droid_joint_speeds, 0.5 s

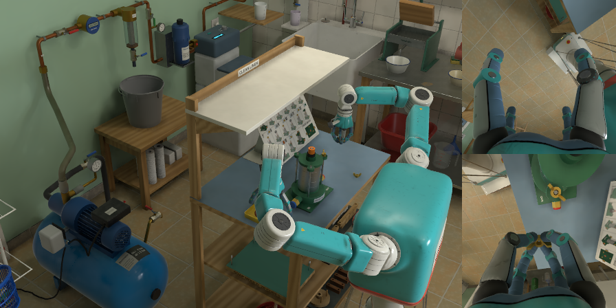R joints 115 102 -99 113 -68 92 -84, 369 -436 259, 1 1 -100, 43 -90 -1, 11, tips 0 -12 123, 12 0 123, 0 12 123, -12 0 124. L joints 105 59 -67 102 -66 102 -20, 417 179 312, 0 0 -100, 0 -100 0, 126, tips 0 73 123, 73 0 123, 0 -73 123, -73 0 123. Torso joints 396. Base. Camera -155 1532 1486, 39 -74 -55, -88 -47 0

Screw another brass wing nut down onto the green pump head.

[-0.05, -0.60, 0.21, -0.11, 0.11, -0.08, -1.39, 1.00, 0.000, 0.000, 0.000, 0.000, 0.000, 0.000, 0.000, 0.000, 0.000, 0.000, 0.000, 0.000, 0.00, 0.00, 0.00, 0.00, 0.00, 0.00, 0.00, 0.00, 0.000, 0.000, 0.000, 0.000, 0.000, 0.000, 0.000, 0.000, 0.000, 0.000, 0.000, 0.000, 0.000, 0.000, 0.000, 0.000]
